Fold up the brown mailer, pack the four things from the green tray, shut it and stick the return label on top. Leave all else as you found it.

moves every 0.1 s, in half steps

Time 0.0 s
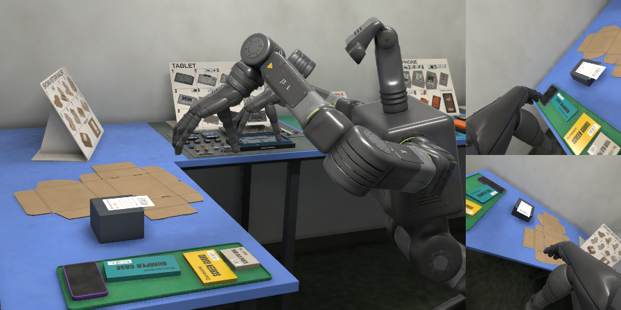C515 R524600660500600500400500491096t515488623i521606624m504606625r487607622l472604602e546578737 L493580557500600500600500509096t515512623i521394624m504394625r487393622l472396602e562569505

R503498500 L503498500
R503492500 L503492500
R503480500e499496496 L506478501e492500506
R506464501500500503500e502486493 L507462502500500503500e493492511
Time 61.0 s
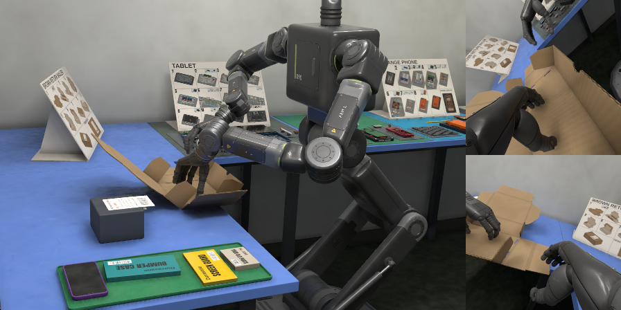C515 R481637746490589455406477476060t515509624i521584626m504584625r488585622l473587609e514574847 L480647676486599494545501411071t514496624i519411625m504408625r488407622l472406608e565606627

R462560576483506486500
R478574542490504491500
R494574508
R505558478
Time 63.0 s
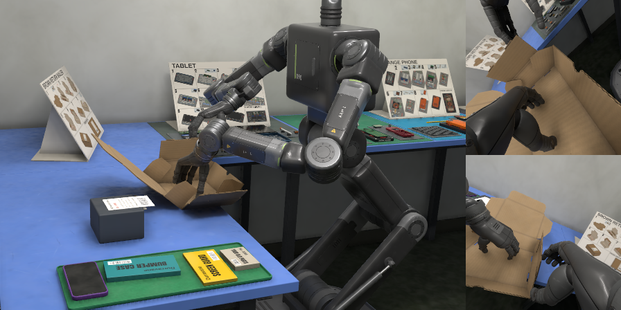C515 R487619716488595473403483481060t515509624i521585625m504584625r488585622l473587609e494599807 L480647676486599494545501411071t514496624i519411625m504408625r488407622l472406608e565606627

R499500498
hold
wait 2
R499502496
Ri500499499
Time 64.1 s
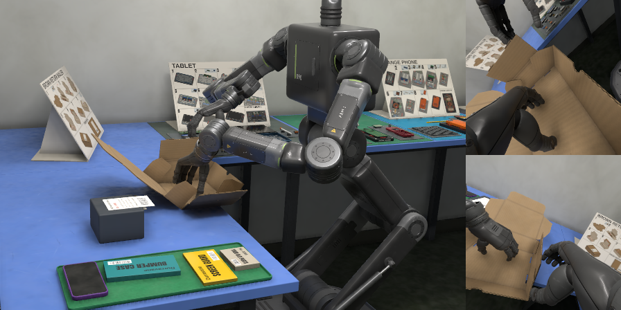C515 R485615716488595473403483481060t515509624i521584625m504584625r488585622l473587609e494598806 L480647676486599494545501411071t514496624i519411625m504408625r488407622l472406608e565606627

R444442542494490499500t500492500i500509500m500508500r500508500l500506498
R452482574487478497500t500488500i500514500m500512500r500512500l500509497e536416650
R459512597482472497500i500510500e578396690
R464520603479470497500i500504500e602384675 L506522498
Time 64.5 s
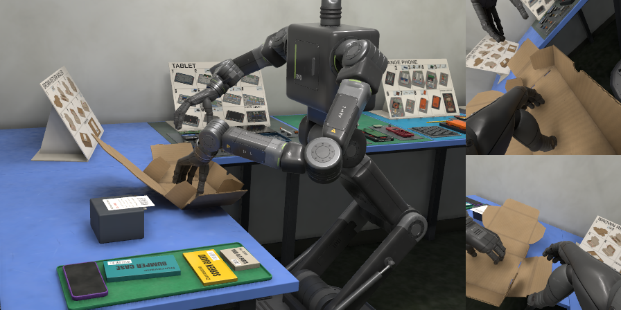C515 R476612730494593463407482469083t515498624i521597625m504596625r488596622l473596607e498583830 L480647676486599494545501411071t514496624i520411625m504408625r488407622l472406608e565606627

R465534602480472498500e604382637 L506494498
R466544596483472498500 L507458496t501497501i502502501m500505500r500510500l500506501
R469558588485476497500 L502424493t501486500i501509501m500508500l500509502
R474566581488482495500 L500408487501502502500t502472498i500516500m500511499l500507501
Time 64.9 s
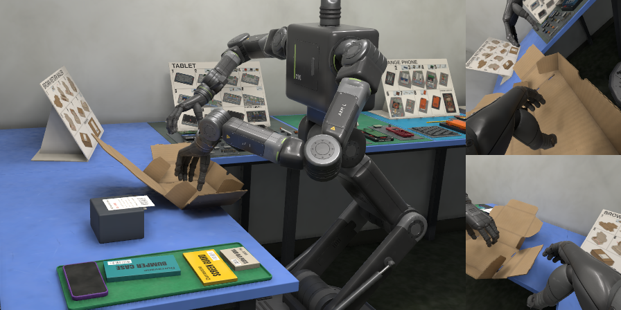C515 R469621748504588453413479455085t515497624i521597625m504596625r488597622l473597606e514561851 L480637676487599494544501410060t515489625i521415626m504414625r488415622l473416611e564603625

R487550553492490496500 L501420463502508499500t500502500i500500499m500501500r500500499l499498499
R494522524497496500500 L504434436503516497500t500505500i500500499m500503500r500504500l499499498
L505442415505520496500t499505500i500503500m500507500r500509500l499504498
L504446411505522496500t500494499i500511500m500512500r500512500
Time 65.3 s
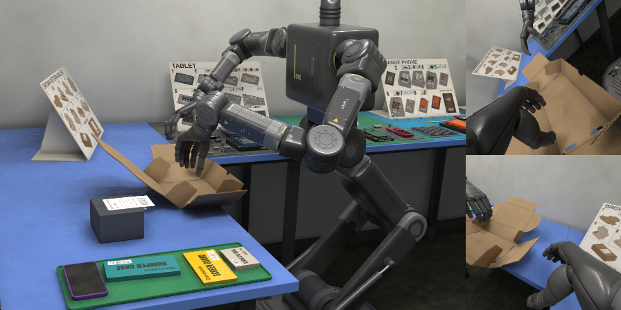C515 R468626753506587451415479452085t515497624i521597625m504596625r488597622l473597606e516557853 L481626666488599497536502407055t515488625i521418625m504418625r488419622l473418610e563596619

L501446411503522497500t500496499i500505500m500505500r500504500
L502450418503520497500t501483497i500508499m500503499r500503500l500504500
L502464446502514499500t500500501i500501500m500501500r500502500l500502500
Lt500498501i500503501m500504501l500504500
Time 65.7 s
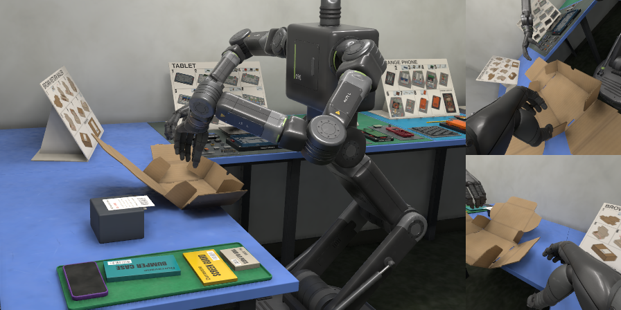C515 R468626753506587451415479453085t515497624i521597625m504596625r488597622l473597606e516557853 L481616650489599501523504403035t515477624i521428625m504426625r488427622l472424609e562589615

L502498496t500495500i500504500m500503500
L502500499t500499500i500501500m500501500
Lm500501500
Li500499500
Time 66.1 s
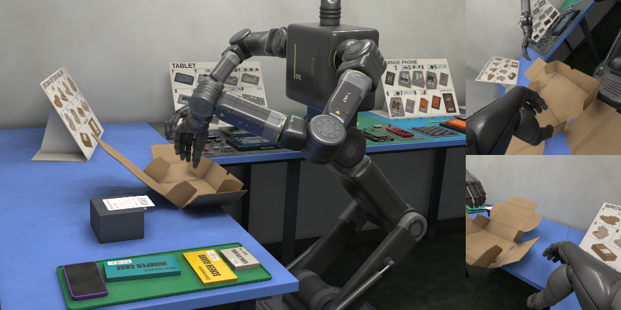C515 R468626753506587451414479453085t515497624i521597625m504596625r488597622l473597606e516557853 L481616650489599501523503403033t515476624i521429625m504428625r488428622l472426609e562589614

hold
R504496499
hold
hold
hold
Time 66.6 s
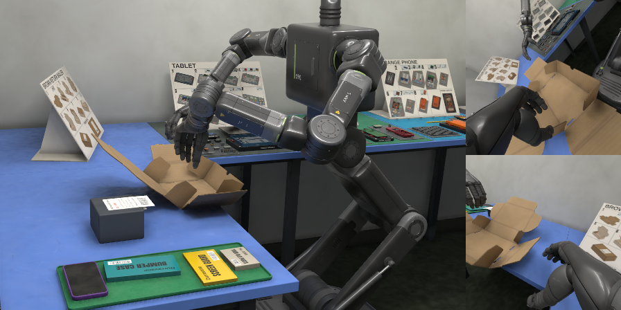C515 R468626753506587451415479453085t515497624i521597625m504596625r488597622l473597606e516557853 L481616650489599501523503403034t515477624i521429625m504429625r488428622l472426609e562589614

L500534497499492498500
L500566497499484498500
L500580497499486498500
L497568497
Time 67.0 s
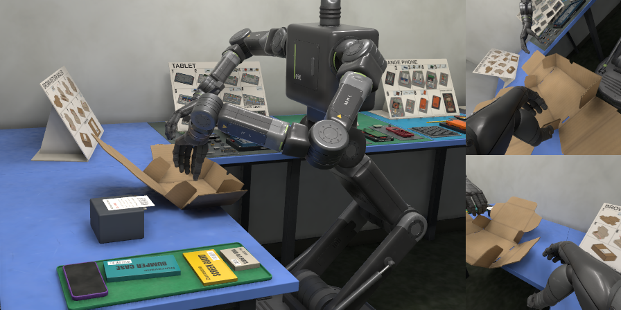C515 R468626753506587451415479453085t515497624i521597625m504596625r488597622l473597606e516557853 L481626650490600499530502405034t515477624i521429625m504429625r488428622l472426609e564593616

L495564497
L494560499
L497540500
hold
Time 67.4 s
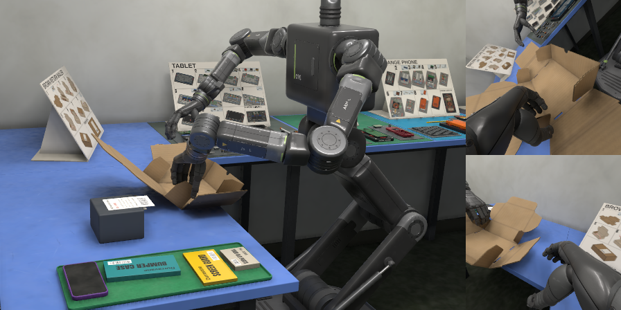C515 R468626753506587451414479453085t515497624i521597625m504596625r488597622l473597606e516557853 L480638649490600499530502405034t515477624i521429625m504429625r488428622l472426609e565596618

hold
Lt500498500i500502500m500503500r500503500l500503500
Lt500495500i500504500m500505500r500505500l500505500
Li500504500m500505500r500505500l500505500
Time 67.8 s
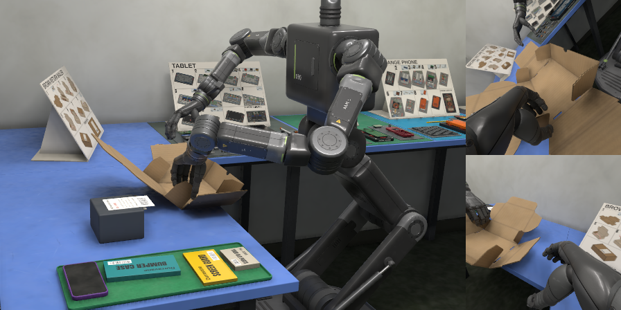C515 R468626753506587451415479453085t515497624i521597625m504596625r488597622l473597606e516557853 L480638649490599499531502405028t515475624i521432625m504432625r488431622l472429609e565596618

Lt500496500i500504500m500505500r500505500l500505500
Lt500496500i500504500m500505500r500505500l500505500
Li500504500m500505500r500505500l500505500
Lt500496500i500504500m500505500r500505500l500505500
